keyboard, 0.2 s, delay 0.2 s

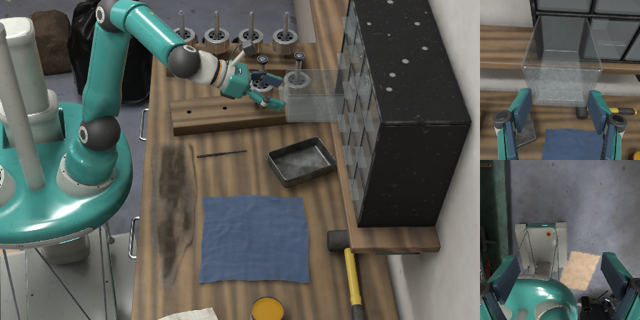R -633 1291 819, 0 100 0, -97 0 -22, 96. L 107 1102 1233, 91 41 3, 4 0 -100, 69. Camera 1540, 1 73 68, 100 -2 0

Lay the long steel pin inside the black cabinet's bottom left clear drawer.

L> a16 f2 w1 x40
